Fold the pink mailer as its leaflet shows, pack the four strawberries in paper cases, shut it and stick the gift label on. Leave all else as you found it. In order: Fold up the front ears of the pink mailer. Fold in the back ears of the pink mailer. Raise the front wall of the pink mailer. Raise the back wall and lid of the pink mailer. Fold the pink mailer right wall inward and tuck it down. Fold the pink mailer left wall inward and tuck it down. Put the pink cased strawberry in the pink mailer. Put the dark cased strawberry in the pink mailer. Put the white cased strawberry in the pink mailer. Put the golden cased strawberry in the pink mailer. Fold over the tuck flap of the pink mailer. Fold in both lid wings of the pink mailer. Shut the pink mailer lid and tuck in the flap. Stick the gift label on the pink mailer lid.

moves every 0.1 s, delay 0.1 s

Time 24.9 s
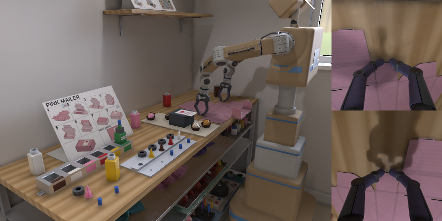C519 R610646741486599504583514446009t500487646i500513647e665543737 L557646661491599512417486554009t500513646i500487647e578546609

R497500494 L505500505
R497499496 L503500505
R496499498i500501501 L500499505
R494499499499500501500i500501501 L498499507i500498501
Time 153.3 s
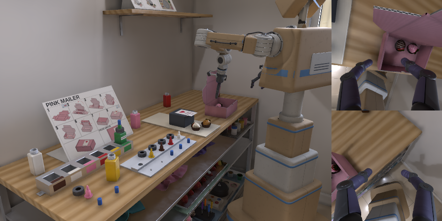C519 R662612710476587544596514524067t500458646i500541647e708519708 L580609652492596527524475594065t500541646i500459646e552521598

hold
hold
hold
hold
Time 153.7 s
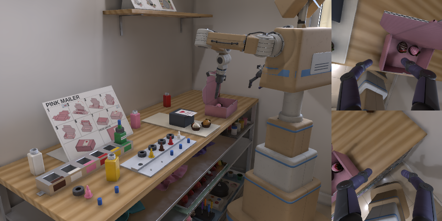C519 R660612710476586544596514526067t500458646i500541647e707519709 L580609651491596527523475594065t500541646i500459646e552521597

hold
L496505494497494501500
L491511489494487501500
L489514486493484501500
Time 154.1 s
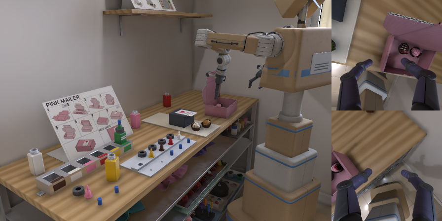C519 R660612710476587544596514525067t500458646i500541647e707519709 L578612649489597523515479597065t500541646i500459646e552522599

L489514485492484502500e505501510
L489513484492484502500e506497511
L487511482492484502500e506499510
L485509477493485503500
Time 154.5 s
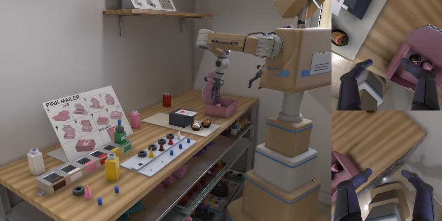C519 R660612710476587544596514526067t500458646i500541647e707519709 L572618642483598509492490599065t500541646i500459646e554522602

L482510470494486503500
L480508462495488504500
L478505457496490505500
L478503455496491506500e492494482
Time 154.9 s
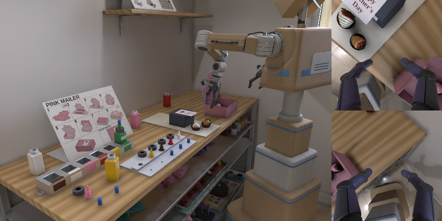C519 R660612710476587544596514526067t500458646i500541647e707519709 L564621628477597498475496597065t500541646i500459646e551524596

L478501454496492506500e492492480
L478500456496492505500e492496477
L479501456496492505500
L478501455496492505500
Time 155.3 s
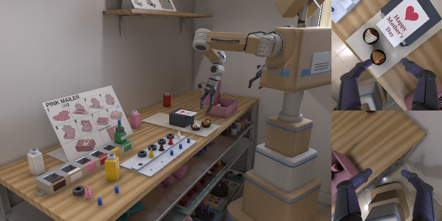C519 R660612710476587544596514526067t500458646i500541647e707519709 L554623609471595490464499593065t500541646i500459646e547523586

L479500458497493505500
L488500473498496503500
L497498490499498502500
L501498499
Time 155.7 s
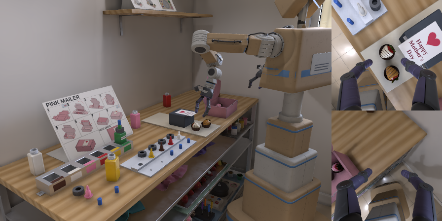C519 R660612710476586544596514526067t500458646i500541647e707519709 L548623597468594485458500591065t500541646i500459646e545524577

hold
L501501500t500505500i500495500
L498512498
L494524497i500496500
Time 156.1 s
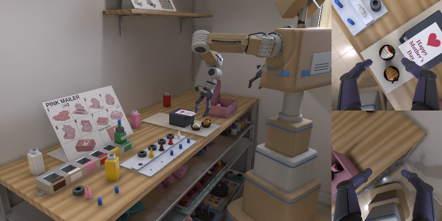C519 R660612710476587544596514526067t500458646i500541647e707519709 L548625597468593485457500590072t500545646i500456647e545525578

L492530497
L491532498t500505500e500524498
L492527499t500506500e501523496
L491523500500500500500t500509500e501522494
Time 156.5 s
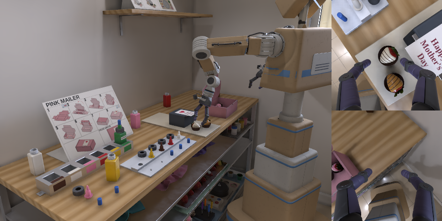C519 R661612710475586544596514526067t500458646i500541647e707519709 L546637595467593485459500591068t500539646i500455647e545534576

L491520501t500511500e502517498
L491519503t500511499e502515501
L491512504
L494504503
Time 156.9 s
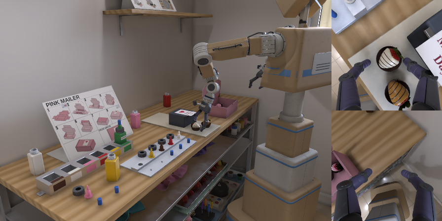C519 R660612710476587544596514525067t500458646i500541647e707520709 L543644596466593486459499591079t500550646i500454646e546540575

Lt500498500
Lt500495501
hold
Li500501500
